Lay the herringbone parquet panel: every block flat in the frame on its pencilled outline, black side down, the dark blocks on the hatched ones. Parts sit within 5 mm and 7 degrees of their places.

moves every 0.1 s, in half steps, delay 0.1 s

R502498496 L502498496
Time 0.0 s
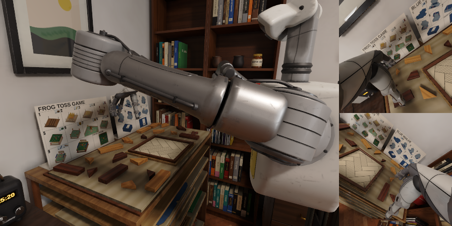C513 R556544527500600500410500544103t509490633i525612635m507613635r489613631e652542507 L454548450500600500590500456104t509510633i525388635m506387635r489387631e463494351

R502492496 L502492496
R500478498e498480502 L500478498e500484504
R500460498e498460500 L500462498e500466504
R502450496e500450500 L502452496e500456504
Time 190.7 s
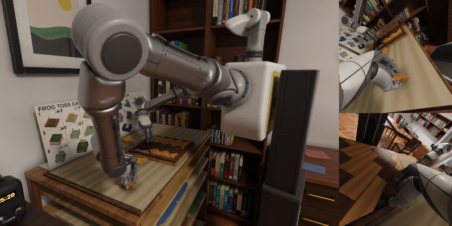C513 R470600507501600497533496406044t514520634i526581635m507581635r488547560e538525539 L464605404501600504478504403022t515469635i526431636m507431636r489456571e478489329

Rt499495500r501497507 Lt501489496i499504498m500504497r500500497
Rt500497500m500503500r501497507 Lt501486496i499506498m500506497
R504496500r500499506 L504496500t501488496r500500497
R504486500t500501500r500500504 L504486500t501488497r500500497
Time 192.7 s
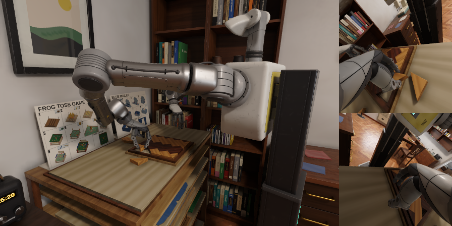C513 R519588543500600497533497406053t513516634i526586635m507586635r489544571e582505577 L467592468503600501406503467020t516467634i526431635m507431635r489453560e446500385

Re500498500 L506498614500552500500t500489497
L506496614500552502500t500489497
L508498614502552502500t500489497
R502500498500502500500 L508500614502552502500t500489497
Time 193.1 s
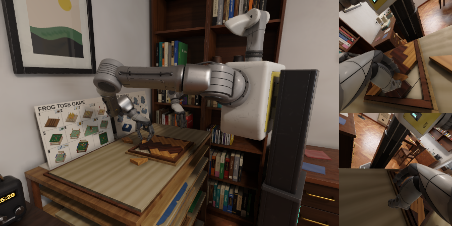C513 R521588544501600497533496406053t513516634i526586635m507586635r489544571e585504578 L468593496504600499401504512020t516467634i526431635m507431635r489453560e449506428

L507498610500550502500t500489497
L507498588500542502500t500489497
L505498562502530502500t500489497
L500500530502516502500t500489497
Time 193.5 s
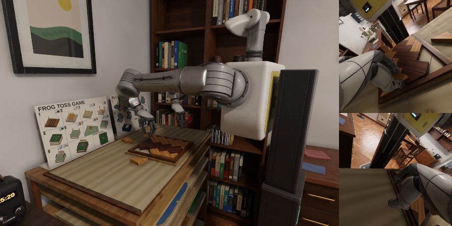C513 R521588545501600496532496405053t513516634i526586635m507586635r489544571e585503578 L469592517504600498409505542020t516467634i526431635m507431635r489453560e463514454

Lt500489497
L498500494t500489497
Lt500489497
Lt499489497
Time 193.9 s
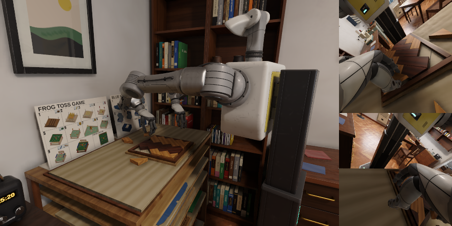C513 R521588544501600497532496405053t513516634i526586635m507586635r489544571e586503578 L469592518504600499410504544020t516467634i526431635m507431635r489453560e464514456

Lt499489497
Lt499489497
R500498496 L500498494t499489497
Lt499489497
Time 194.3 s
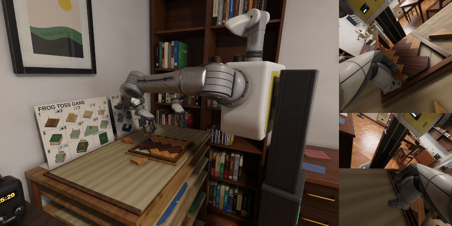C513 R521588545501600496532496405053t513516634i526586635m507586635r489544571e585504578 L469593518503600499410504544020t516467634i526431635m507431635r489453560e464514456

L500498494t499489497m499505499
Lt499489497
Lt499489497
L502506498t499489497m500505498
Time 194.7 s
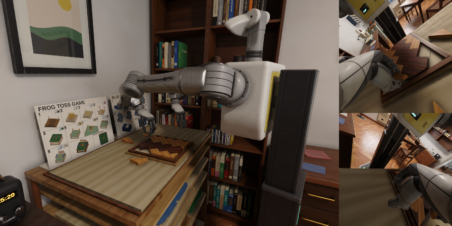C513 R521588544501600496532496405053t513516634i526586635m507586635r489544571e585504578 L468593517503600499410504544019t516467634i526431635m506432635r489453560e464514456

L504518498t499489497
L504526496t499489497
L502526496t499489497
L504520496t499489497
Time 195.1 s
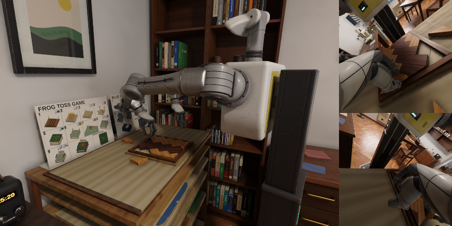C513 R521588544501600497532496405053t513516634i526586635m507586635r489544571e585504578 L469598518503600499410504544019t516467634i526431635m506432635r489453560e465518457

L506512494t499489497
L508504492t499489497
L510498492t499489497
L508498494t498489497
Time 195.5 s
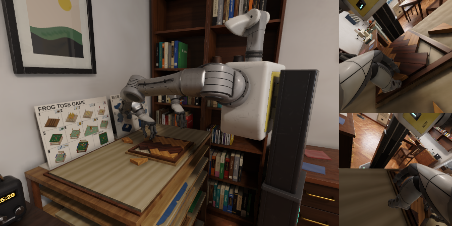C513 R521588544501600496532496405053t513516634i526586635m507586635r489544571e585504578 L470600517503600499410504544019t516467634i526431635m506432635r489453560e464518456

L506500496t498489497
L504500496t498489497
Lt498489497
L502498496t498489497
Lt498489497
Lt498489497
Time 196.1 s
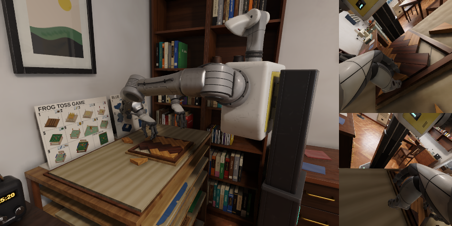C513 R521588544501600496532496405053t513516634i526586635m507586635r489544571e585504578 L471600517503600499410504544020t516467634i526431635m506432635r489453560e464518456

Lt498489497
Lt498489497
Lt499494498i499503499m500502499
Lt500501500i500501500m500501500
Li500499500m500499500
hold
Lt500500499i500498500m500498500
Lt500501500
Lt499505500i500495500m500494500
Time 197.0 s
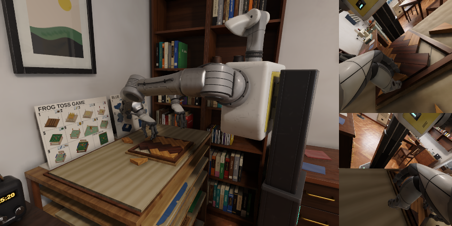C513 R521588544501600496532496405053t513516634i526586635m507586635r489544571e585504578 L471600517503600499410504544024t515469634i526429635m506430635r489453560e464518456

Lt499508500i500492500m500491500r500502505
Lt498511500i500489500m500489500
Lt498511500i500489500m500490500r500501506
Li499494500m500493500r500501506
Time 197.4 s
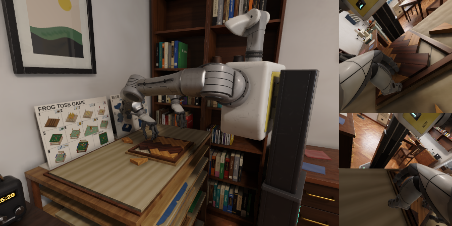C513 R521588544501600496532496405053t513516634i526586635m507586635r489544571e585504578 L471600517503600499410504544043t514478634i526419635m506419635r489455565e464518456

hold
Lr500501504
Lr500501502
L502492496
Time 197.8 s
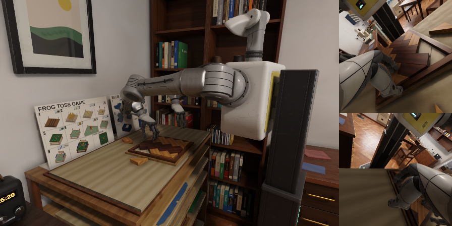C513 R521588544501600496532496405053t513516634i526586635m507586635r489544571e585504578 L471600517503600499410504544053t513484634i525415635m506414635r489456571e464518456

L502482496
L502470496
L502460496
L500464496500490500500
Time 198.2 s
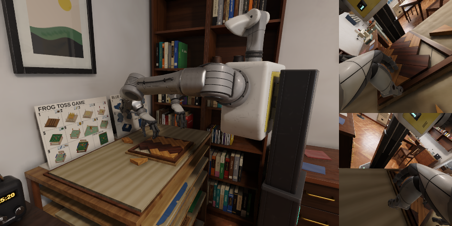C513 R521588544501600496532496405053t513516634i526586635m507586635r489544571e585504578 L471597517503600499410503544054t513484634i525415635m506414635r489457571e463516455

L500480496500474500500
L500492492500452500500
L500496490500432500500
L500498488500420500500
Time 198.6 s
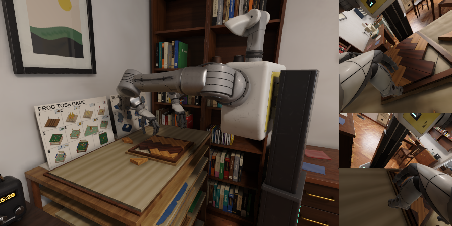C513 R521588545501600496532496405053t513516634i526586635m507586635r489544571e585504578 L471592516503600499402503519054t513484634i525415635m506414635r489457571e457512445

L500498488502414498500e459488415
L500498490502414498500
L500498490502414500500
L502498492502414500500
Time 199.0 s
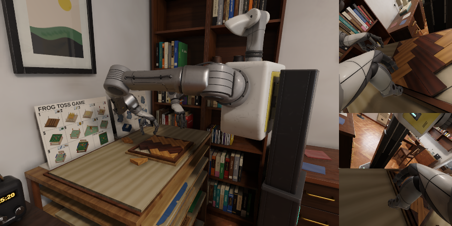C513 R521588544501600496532496405053t513516634i526586635m507586635r489544571e585504578 L470592515503600500410503457054t513484634i525415635m506414635r489457571e449507427

L500498492502416500500
L500498492502416500500
L500498494502414500500
L500498494502414500500
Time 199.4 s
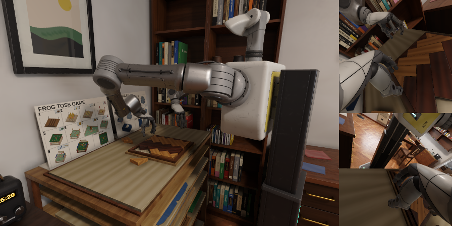C513 R521588544501600497532496405053t513516634i526586635m507586635r489544571e585504578 L470592513502600502446502416054t513484634i525415635m506414635r489457571e447500418

L500498496502416500500
L500496498502416500500e551400583
L496496498502414502500e551426581
L490498494500414504500e539460565
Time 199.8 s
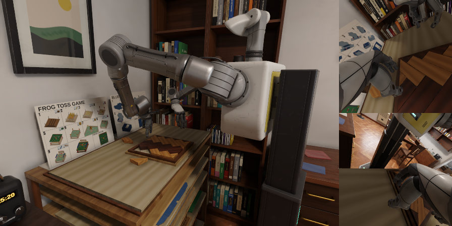C513 R521588544501600496532496405053t513516634i526586635m507586635r489544571e585504578 L470592513502600504514504401054t513484634i525415635m506414635r489457571e457476432

L488500492498414504500e523492548
L490502490498414504500e508520536
L492502492496414502500e498544530
L492500494498416502500e490562522
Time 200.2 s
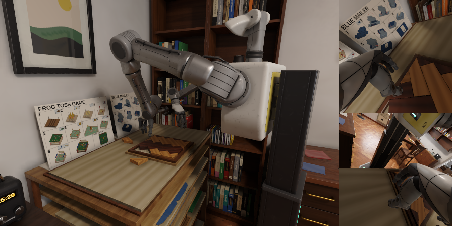C513 R521588544501600497532496405053t513516634i526586635m507586635r489544571e585504578 L467591512499600504571503430054t513484634i525415635m506414635r489457571e459478439

L490500496498416502500e492568526
L490502496498416502500
L490500498498416502500
L490500500498414502500e531522562
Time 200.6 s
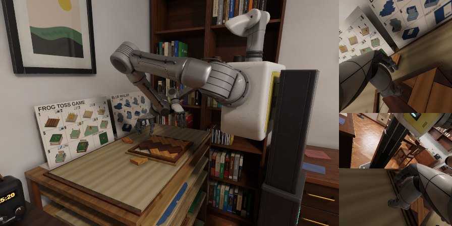C513 R521588544501600497532496405053t513516634i526586635m507586635r489544571e585504578 L464592512498600501599503485054t513484634i525415635m506414635r489457571e459488446

L488498502498414500500e531522558
L476498504498422500500e525526546
L460498507498436500500e518528536
L434498511498456500500
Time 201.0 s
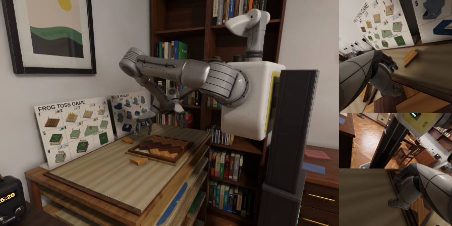C513 R521588545501600497532496405053t513516634i526586635m507586635r489544571e585504578 L460592513498600499590503543054t513484634i525415635m506414635r489457571e464492454

L404496519500480502500
L398496521
L416496517
L448496511
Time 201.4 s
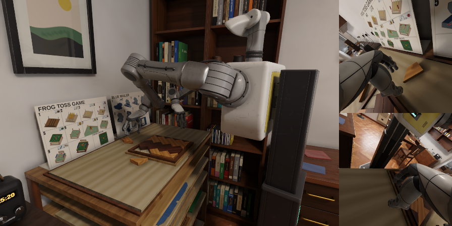C513 R521588544501600497532496405053t513516634i526586635m507586635r489544571e585504578 L441592517498600498583503556054t513484634i525415635m506414635r489457571e464497455

L480496504
hold
hold
hold
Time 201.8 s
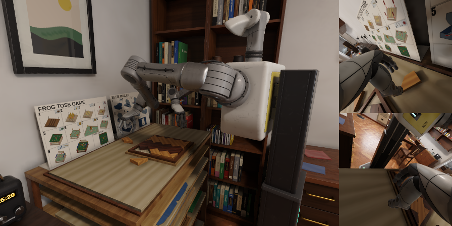C513 R521588544501600497532496405053t513516634i526586635m507586635r489544571e585504578 L436591518497600498583503556054t513484634i525415635m506414635r489457571e464498455

L492516512
L484530524
L484536524500502500500e522542532
L488534518
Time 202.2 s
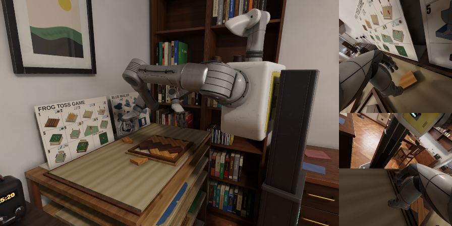C513 R521588544501600497532496405053t513516634i526586635m507586635r489544571e585504578 L434595521497600498583503556054t513484634i525415635m506414635r489457571e465502458

L496532508
L500532498
L500526496
L500518498
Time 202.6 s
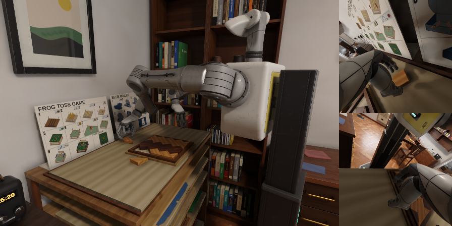C513 R521588544501600497532496405053t513516634i526586635m507586635r489544571e585504578 L433603524497600498583504555054t513484634i525415635m506414635r489457571e468510461

L502508498
L502502496
hold
hold
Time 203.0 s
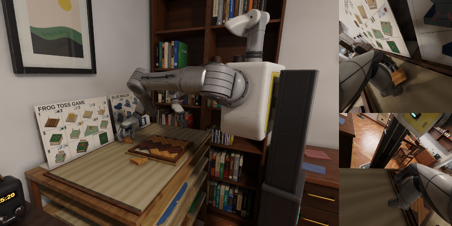C513 R521588544501600496532496405053t513516634i526586635m507586635r489544571e585504578 L433605524497600498583504555054t513484634i525415635m506414635r489457571e468511462

Lt501496500i500503500m500503500
Lt501495500i500505500m500505500
Lt501495500
Lt501496500i500505500m500505500
Lt501497500i500505500m500505500
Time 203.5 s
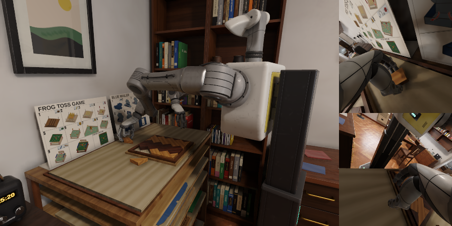C513 R521588545501600496532496405053t513516634i526586635m507586635r489544571e585504578 L433605524497600498583504555043t514479634i525420635m506419635r489457571e468511462

Lt500501500m500505500
Lt500496500i500501500m500501500
Lt501487498i500503499m500503498r500500497
Lt502479496i499506499m500506498
